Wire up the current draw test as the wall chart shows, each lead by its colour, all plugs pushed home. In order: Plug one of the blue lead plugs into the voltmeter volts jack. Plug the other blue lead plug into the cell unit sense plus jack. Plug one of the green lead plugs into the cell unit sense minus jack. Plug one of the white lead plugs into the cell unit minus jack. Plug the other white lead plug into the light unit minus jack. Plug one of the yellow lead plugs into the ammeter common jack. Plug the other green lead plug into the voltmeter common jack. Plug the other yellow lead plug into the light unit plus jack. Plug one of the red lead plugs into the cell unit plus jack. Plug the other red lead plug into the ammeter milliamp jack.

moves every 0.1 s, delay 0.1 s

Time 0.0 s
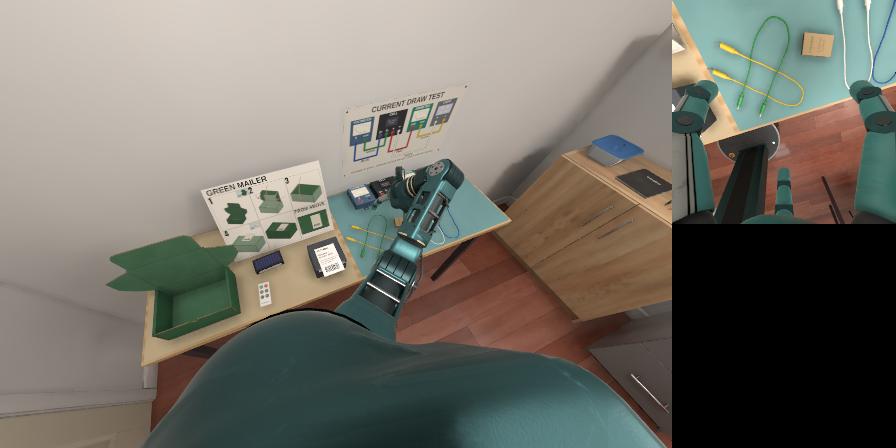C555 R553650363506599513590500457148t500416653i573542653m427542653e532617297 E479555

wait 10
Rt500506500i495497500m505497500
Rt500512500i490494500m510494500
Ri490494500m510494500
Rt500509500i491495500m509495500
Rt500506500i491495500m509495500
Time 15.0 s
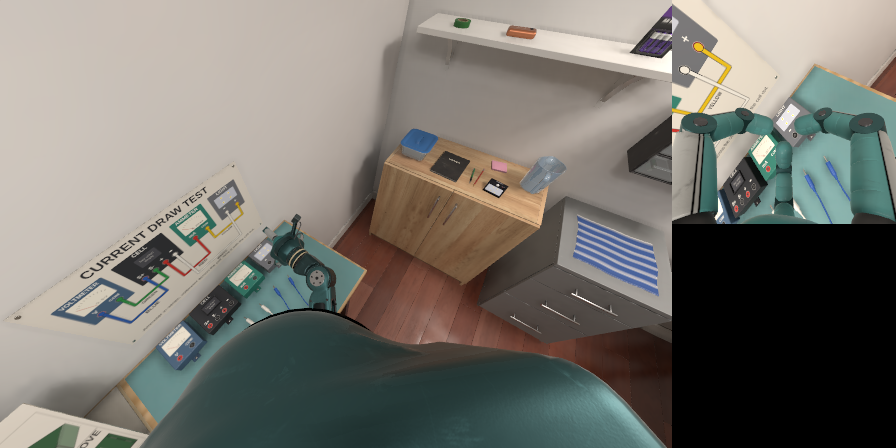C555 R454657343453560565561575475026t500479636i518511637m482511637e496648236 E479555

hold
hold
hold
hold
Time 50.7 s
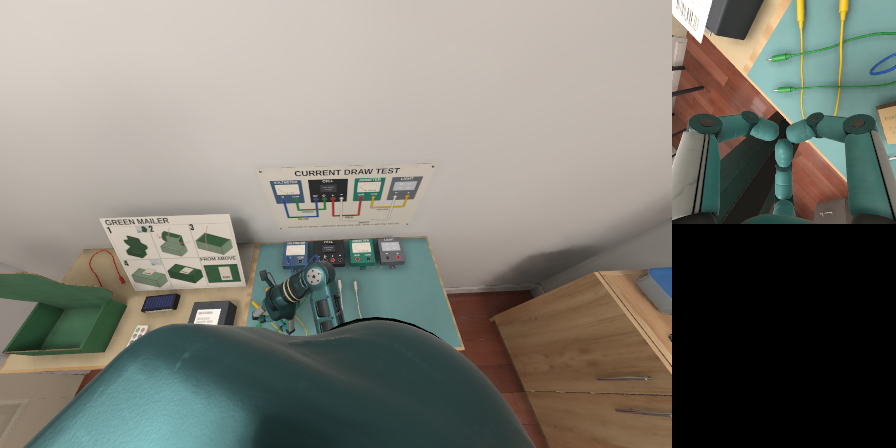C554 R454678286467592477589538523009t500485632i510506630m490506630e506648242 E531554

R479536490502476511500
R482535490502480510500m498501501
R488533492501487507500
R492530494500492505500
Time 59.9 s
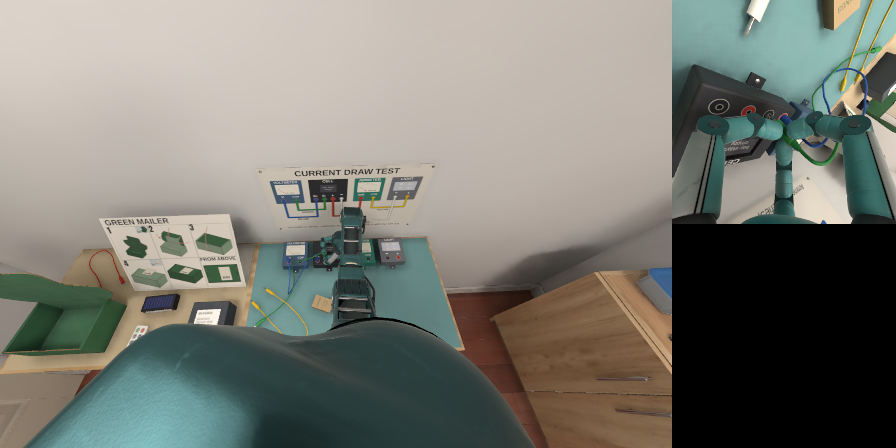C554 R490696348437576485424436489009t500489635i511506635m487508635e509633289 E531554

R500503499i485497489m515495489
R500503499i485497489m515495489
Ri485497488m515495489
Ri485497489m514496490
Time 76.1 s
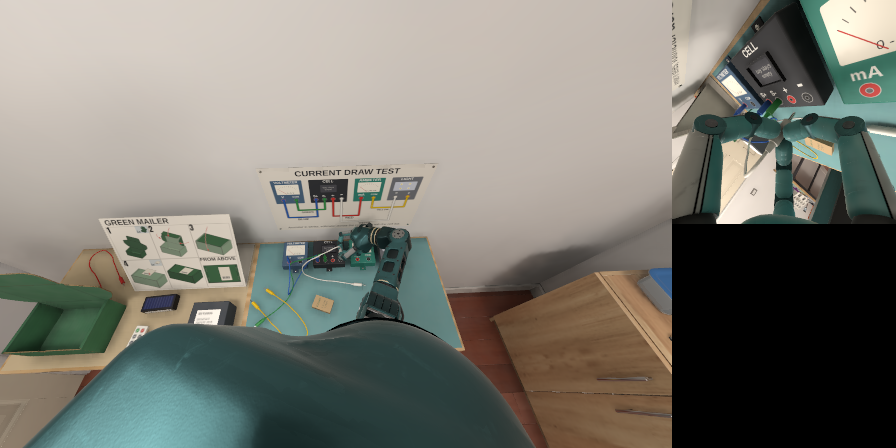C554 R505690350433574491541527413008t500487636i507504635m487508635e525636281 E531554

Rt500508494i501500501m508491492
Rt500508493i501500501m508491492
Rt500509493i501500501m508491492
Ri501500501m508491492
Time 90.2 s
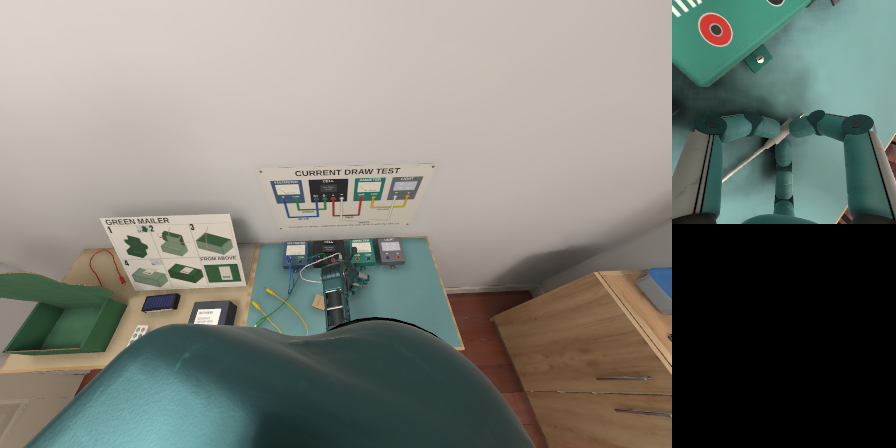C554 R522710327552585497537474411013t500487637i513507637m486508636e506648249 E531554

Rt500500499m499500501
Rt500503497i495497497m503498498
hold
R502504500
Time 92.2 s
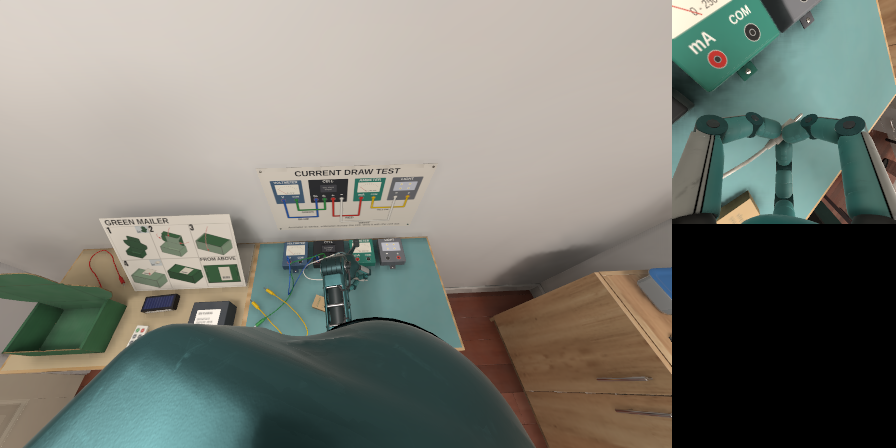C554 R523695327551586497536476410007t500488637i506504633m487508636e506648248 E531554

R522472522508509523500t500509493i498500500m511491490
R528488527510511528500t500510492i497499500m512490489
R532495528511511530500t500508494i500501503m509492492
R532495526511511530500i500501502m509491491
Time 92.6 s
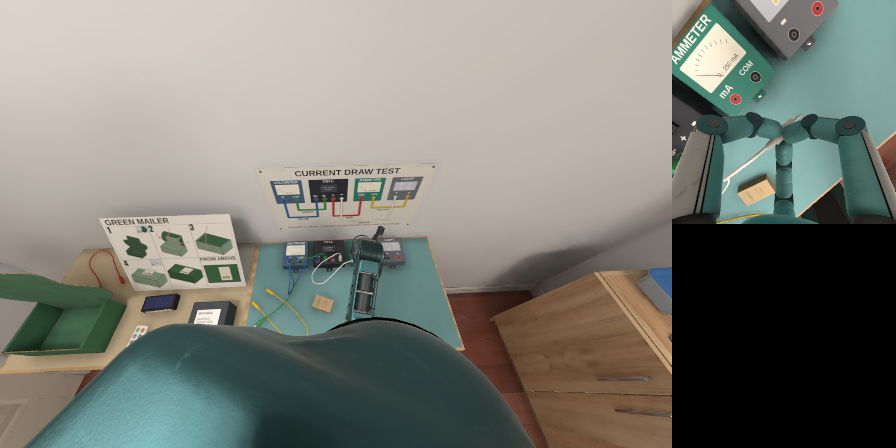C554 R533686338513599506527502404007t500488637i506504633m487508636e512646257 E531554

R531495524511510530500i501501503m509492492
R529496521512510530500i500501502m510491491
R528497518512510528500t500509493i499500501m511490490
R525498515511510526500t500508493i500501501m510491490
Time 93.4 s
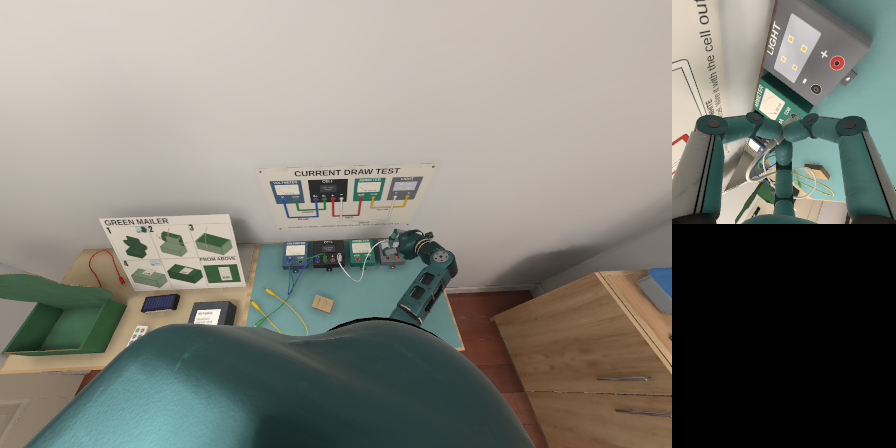C554 R550684352452580536488535407008t500488636i508504634m487508636e530641266 E531554

R504523501502503507500i500501502m510491491
R502521500i500501501m510491490
R500513500501501500500i499501501m510491490
Ri499501501m510491491
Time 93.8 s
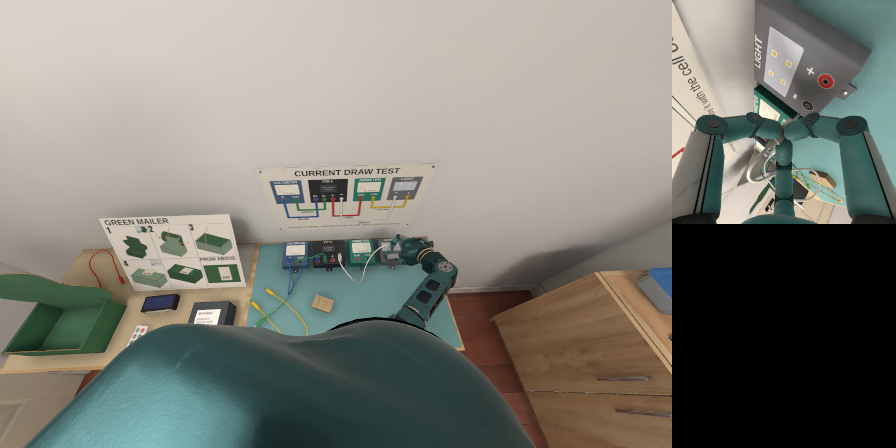C554 R552692352446574540481536408008t500488636i508505635m487508636e534639268 E531554

Ri499501501m510491491
Ri499501501m510491491
Ri499501501m510491491
Ri499501501m510491491
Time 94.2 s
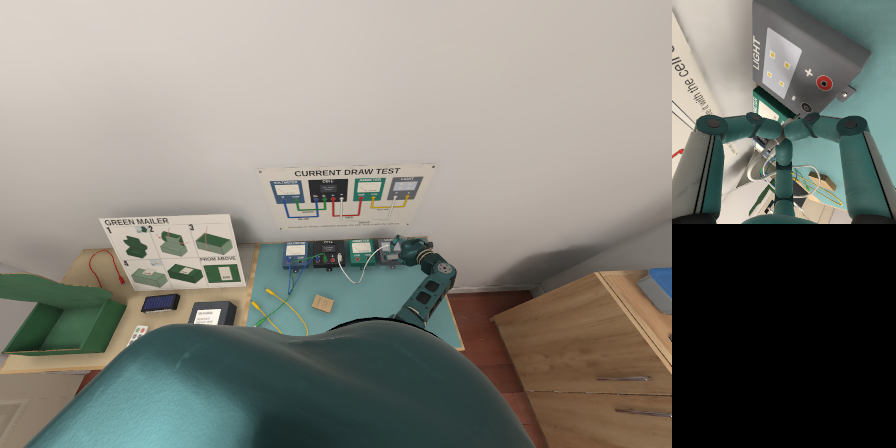C554 R552693352447574541481536409008t500488636i508505635m487508636e534639268 E531554

Ri499501501m510491491
R502501499i499501501m510490491
R506503499499500501500i499501500m510490490
R507505499i499501500m510490490
R503506499499500501500i499501501m510490490
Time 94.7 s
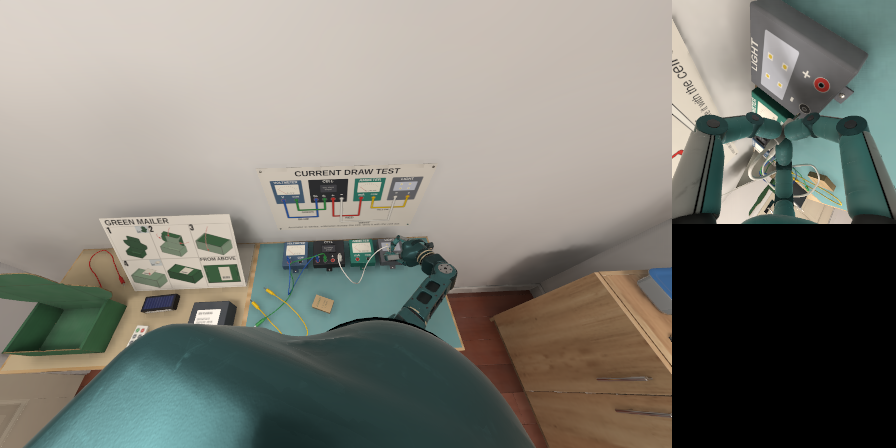C554 R553693352447574540481536409008t500488636i508505635m487508636e535638268 E531554

R497505499i499501501m510490490
R494504500i499501501m510490490
R493504500i499501501m510490490
R497504500i499501501m510490490
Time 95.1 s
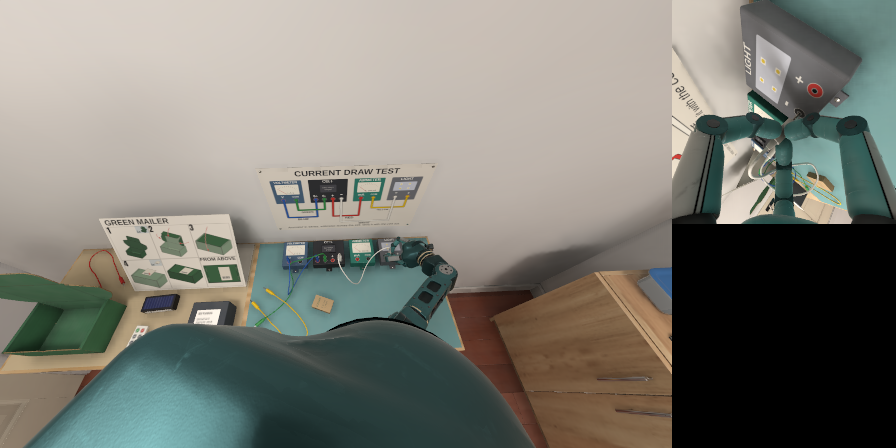C554 R553695352446574540480535408008t500488636i508505635m487508636e535638269 E531554

Ri499501501m510490490
R500503500t499509493i497500501m511489489
R499502500i497500500m511489488
Ri498500501m511489489
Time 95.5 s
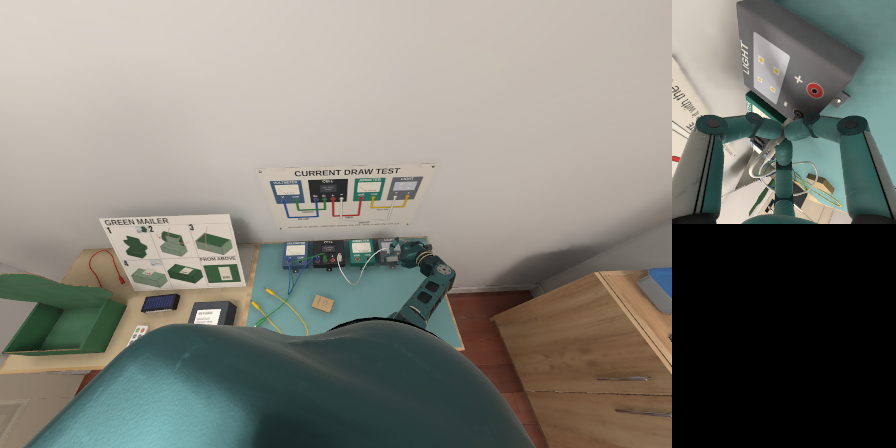C554 R552696352446574540480535408008t500488636i509505635m487508636e535638269 E531554

Rt499510492i496500499m512489487
Rt499511492i495499499m512488487
R500501499t499513490i492497497m516487484
R501502499t499513489i492497496m516486483
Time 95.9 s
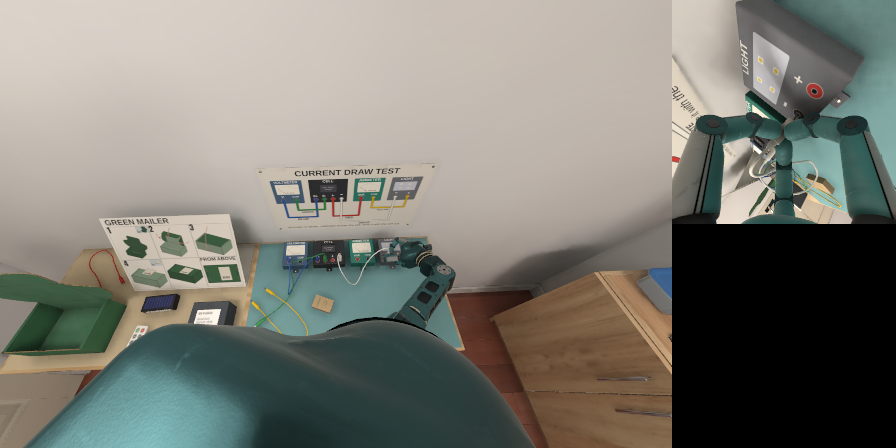C554 R552696352446574540480535408008t500488636i509505635m487508636e535638269 E531554

R503503498t499513489i491497496m516486483
R503505499t499513489i492497496m516486483
R502506499t499513489i492497497m515487484
R501507500t499513489i493498497m515486483
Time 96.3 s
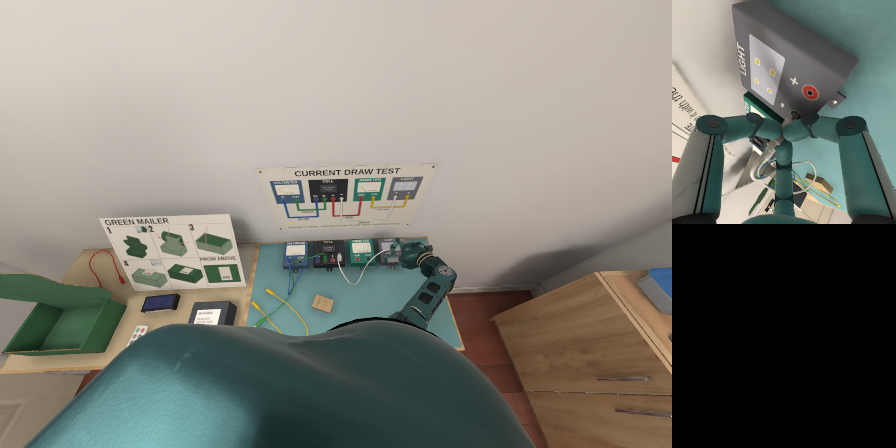C554 R553697351446574540481535408007t500488636i507504634m487508636e537638269 E531554

R501505500t499513489i493498497m515486483
Rt499513489i494498497m515486483
R500504500t499513489i494498498m515487484
Rt499513489i494498498m515487484
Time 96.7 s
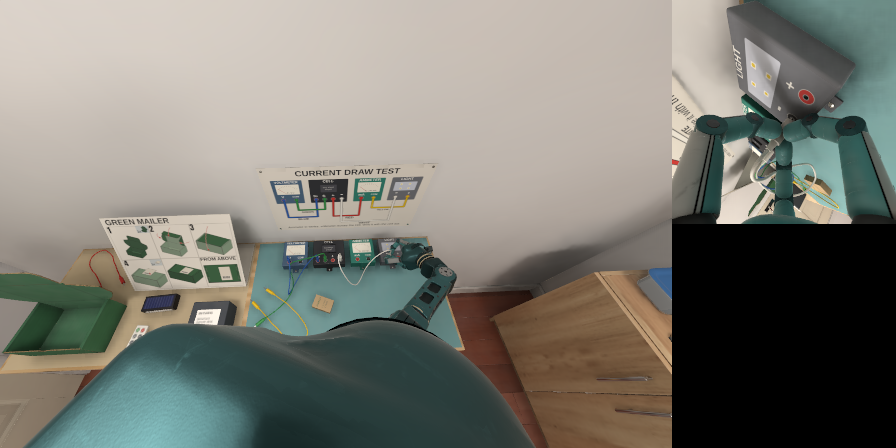C554 R553698351446574540480535408007t500488636i507504634m487508635e537637270 E531554

Rt499513489i494499498m515486484
Rt499513489i494499498m515486484
Rt499513489i494499499m515486484
R500503500t500508494i497499499m509492492
R500501500t500501499i499500500m501499499
R499500500496499497500t500499500i501500500m499500500
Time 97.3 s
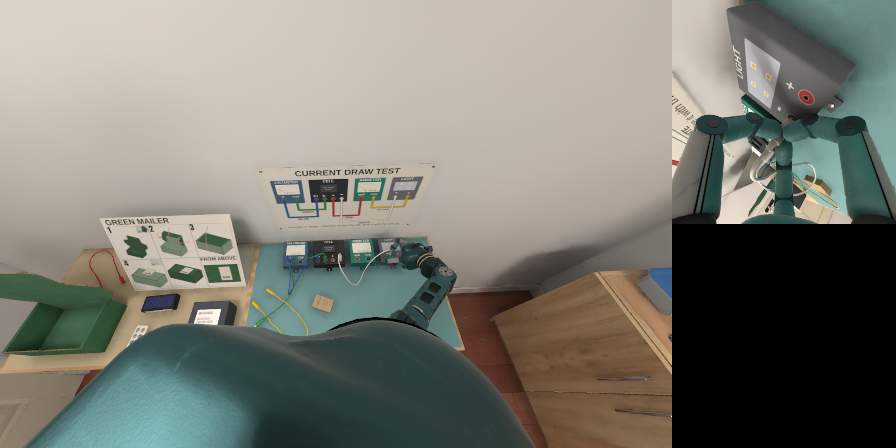C554 R553698351446574540480535408007t500488636i507504634m487508636e537637270 E531554

R498499500490499491500t500498500i502501500m499501500
R497499501485499486500t500498500i503502500m498501500
R497498502483499484500t500497500i503502500m497501500
R497498502483499484500t500496500i503502500m497502500
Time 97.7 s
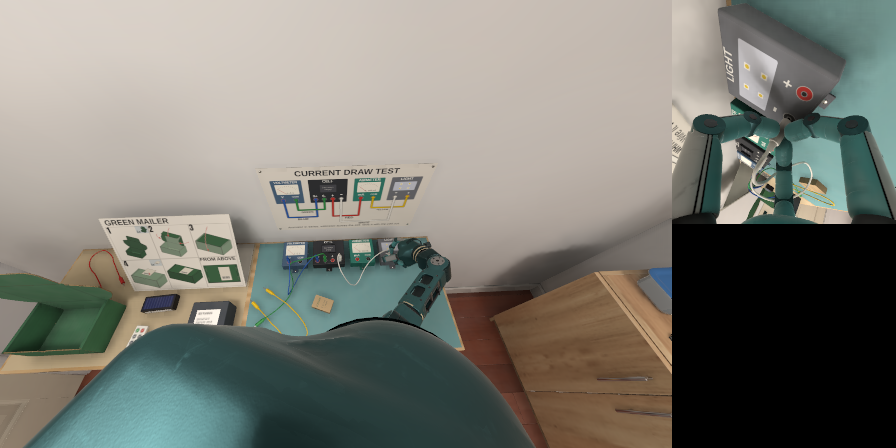C554 R553698351457586527486523404011t500485636i509505634m485509636e533639270 E531554

R498498502483499484500m498501500
R498499502483500484500i503502501m501500500
R498500502483500484500i503502502
R498499501486499487500t500506500i498499502m503498501
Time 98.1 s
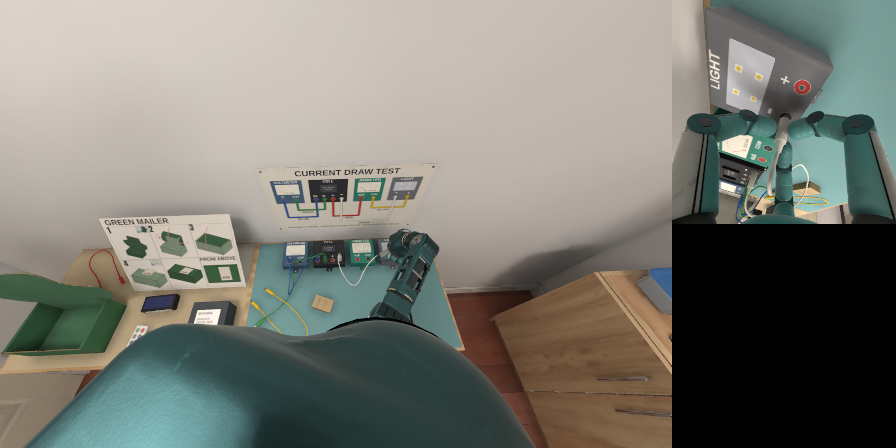C554 R552698351477597504489501401017t500482636i512507634m484510636e529638274 E531554

Ri498499502m503498501
R500500500498500498500i497498501m504498501
Rt500499500i500500501m504498500
Rt500499500m505497500
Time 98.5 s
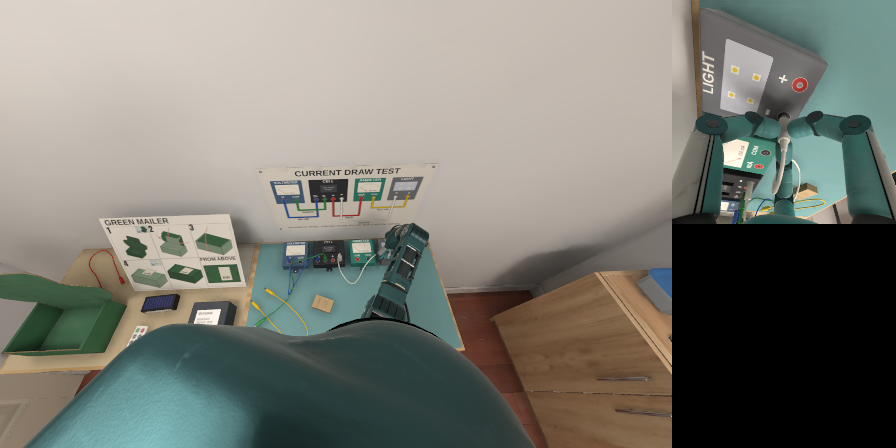C554 R552698351486599494489493401011t500487637i511506637m487508637e527636278 E531554

Ri501500500m505497500
Rt500503498i496497497m504498497
Rt500511493i486492489m512493489
Rt500517487i478487480m519489480
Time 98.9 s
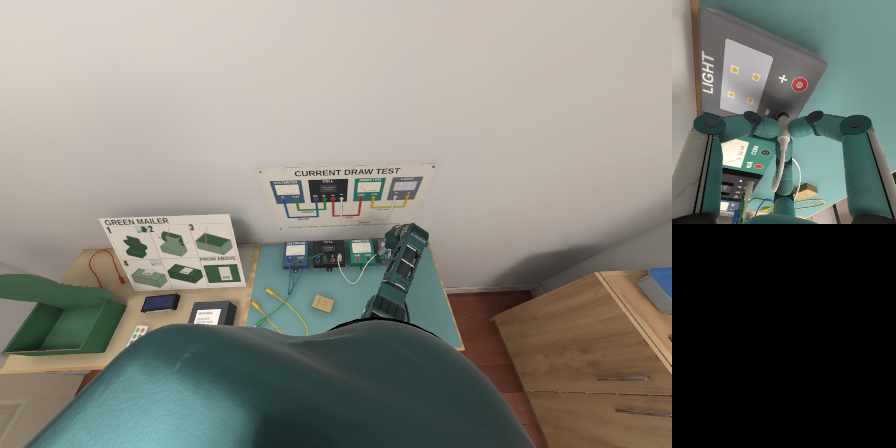C554 R552698351486599494489493401008t500487636i511506636m491505636e527636278 E531554

Rt500518486i477487478m520488479
R500501500t500514490i481489484m516491486
R500506499i482489485m515492487
R500510499i481489484m516491486
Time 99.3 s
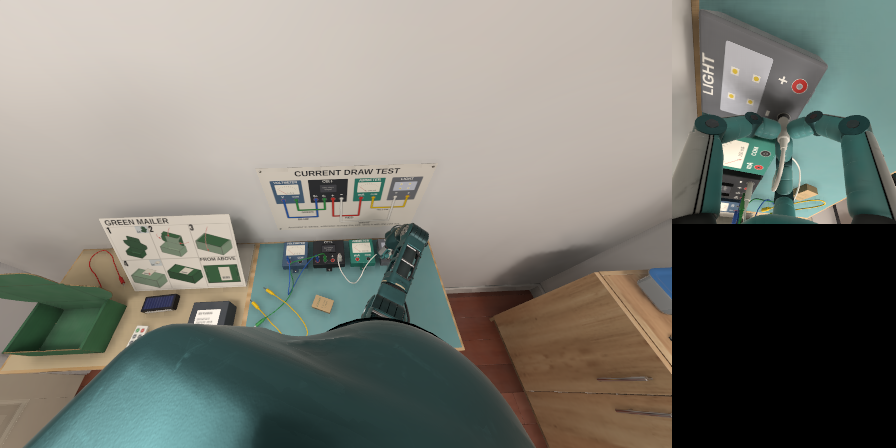C554 R552698351486599494489493401007t500487636i511506636m492505635e527636279 E531554

R499513499t500516488i479488481m518490483
R499515499t500517487i477487479m520489481
R499516499t500518487i476486478m521488480
R499517499
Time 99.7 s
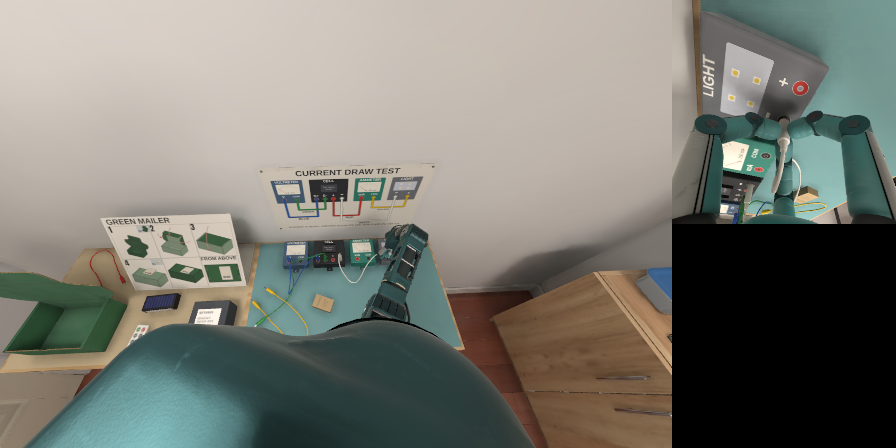C554 R553699353487599496489494401007t500488635i511506635m491505634e528636280 E531554

hold
R499514498
R499509498
R499505498
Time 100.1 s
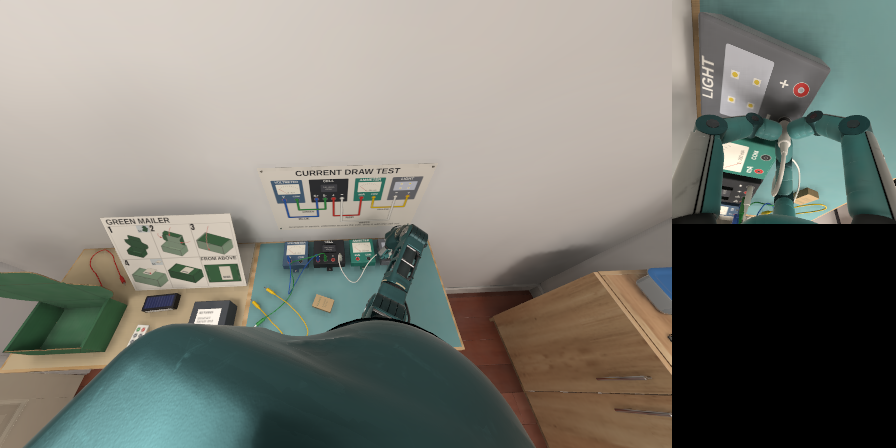C554 R553700352487599495489494401007t500488635i511506636m490506635e528636280 E531554

R499502498
R499501498
hold
hold
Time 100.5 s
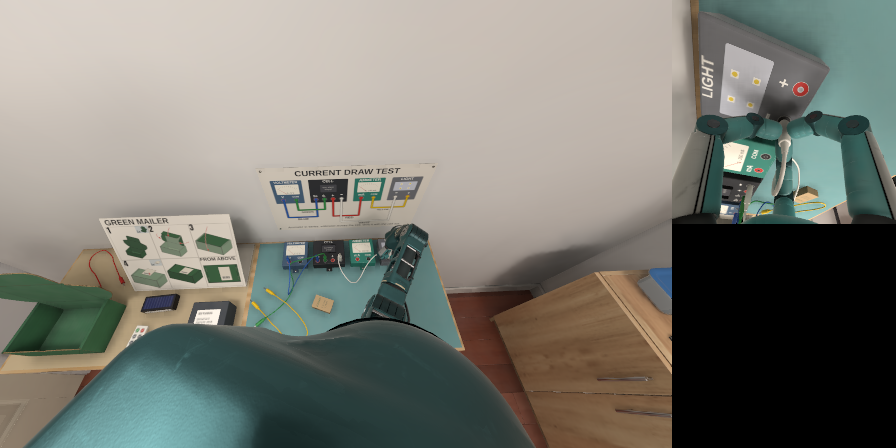C554 R553699351487599494489493401007t500489635i511506637m491505636e527636279 E531554

R498499497
R498497497
R498501497t500518486i475486476m522487478
R497506497
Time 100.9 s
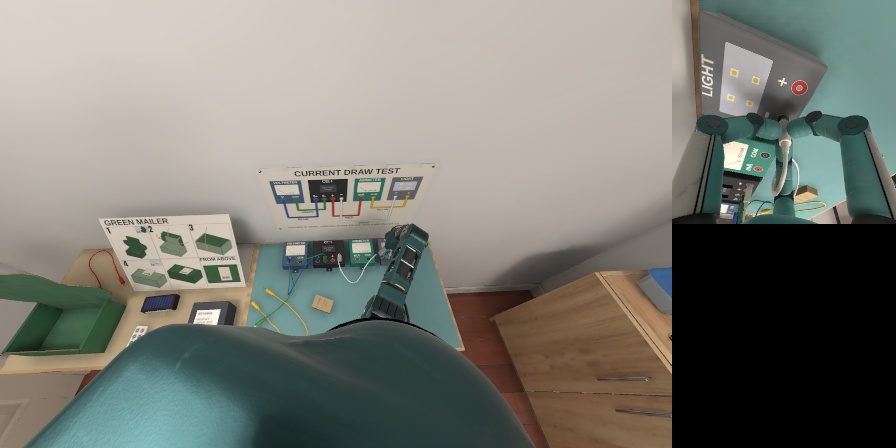C554 R552699350487599494489493401007t500489636i511506637m491505636e527637278 E531554

R497510497
R497513497
R497515497
R497516497
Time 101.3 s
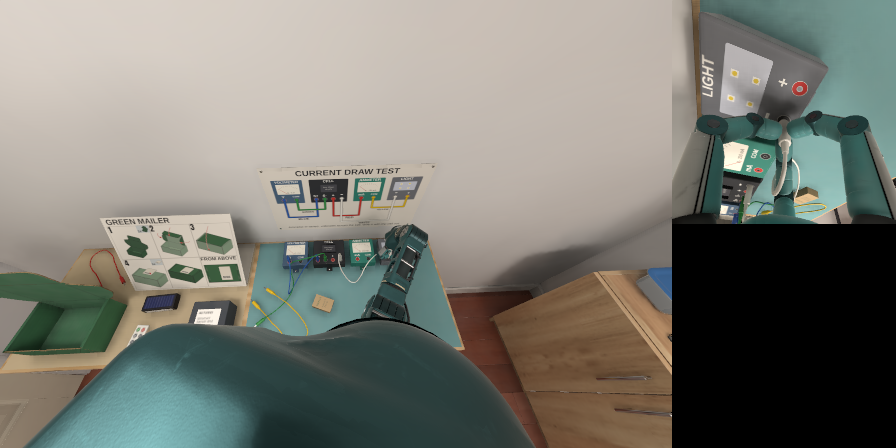C554 R553700352487599496489494401007t500489636i511506637m490506636e528636280 E531554

hold
hold
R498509497
R498505497
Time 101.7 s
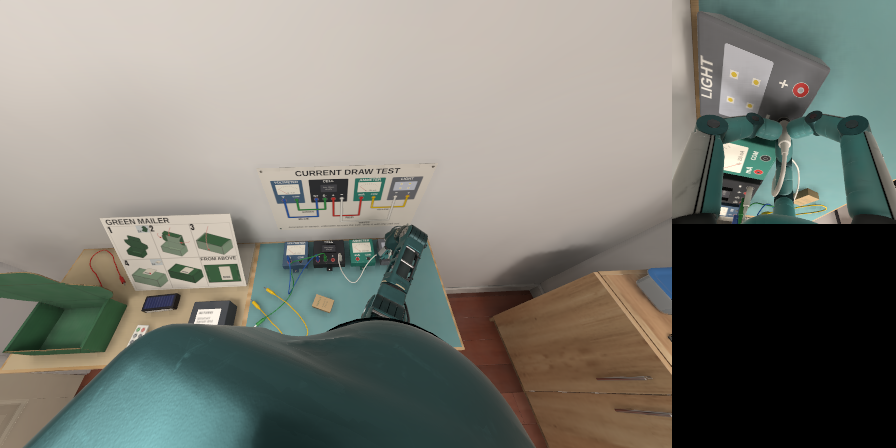C554 R553700352487599496489494401007t500489635i511506637m490506636e528636280 E531554

R498502497
R498500497
hold
hold
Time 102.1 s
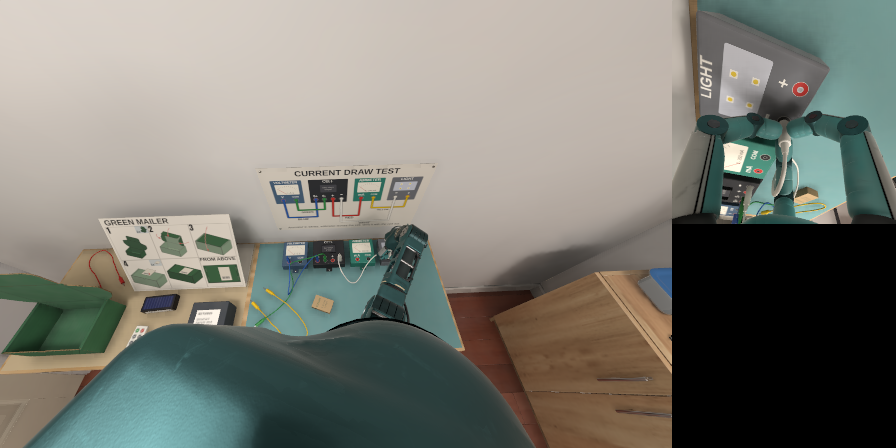C554 R552700351487599495489493401007t500489636i511506637m490506636e527637278 E531554

hold
R499500498t500516487i477487478m521488480
R500500499t500508493i487493488m511494490
R500499500503500499500t500498499i500500497m499501498
R499498499506499497500t500494500i505503499m494503500
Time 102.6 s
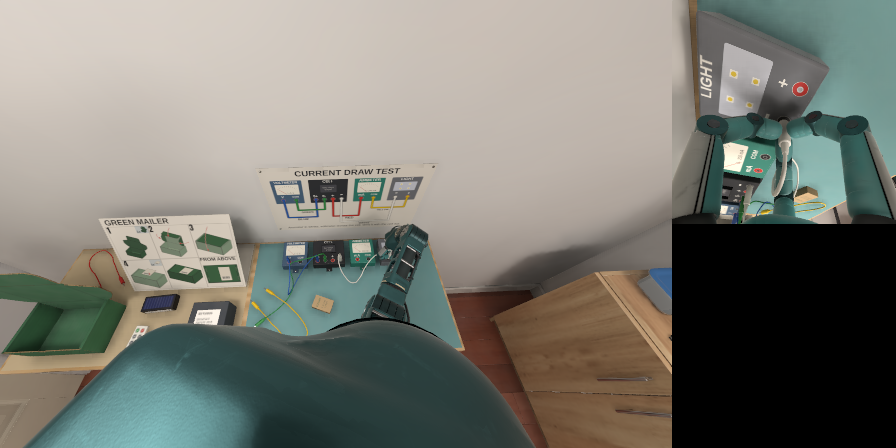C554 R553700351487599496489494401007t500488635i511506637m490506635e527637278 E531554

R499497499508499497500t500493501m493504501
R500496500508499497500t500494501i505503500
R500498500505499498500t500498501i502501501m498501501
R500499500502500499500
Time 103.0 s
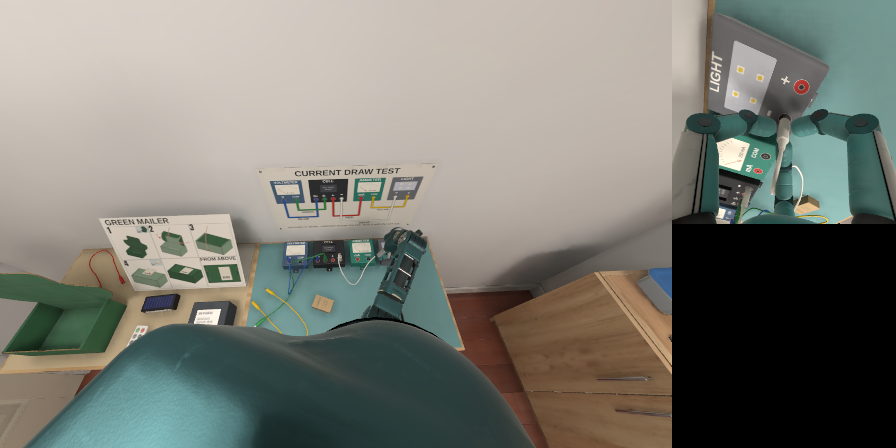C554 R552698351492599506491505401021t500481636i516509636m484509636e524640273 E531554

Rt500501500
Rt500504500i498499500m502499500
Rt500506500i495497500m504497500
hold
